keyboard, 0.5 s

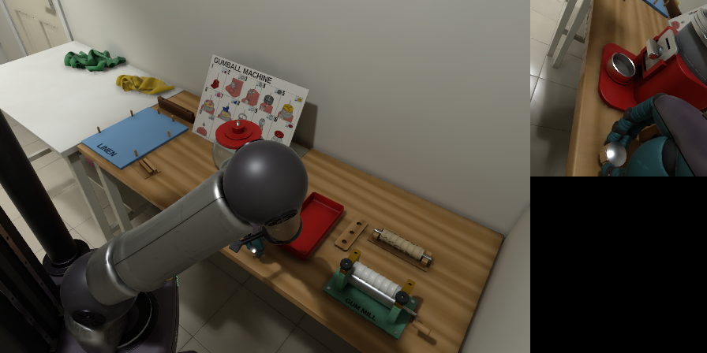R -27 792 592, 0 100 0, -48 0 88, 21, tips 15 28 124, 23 64 125, 7 65 125, -9 40 60, -21 39 55. Base. Camera 823, 0 67 74, 100 0 0

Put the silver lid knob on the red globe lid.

> r3 x15 thumb 0 2 -1 index 1 -1 0 ring 0 1 -2 little -1 1 -3
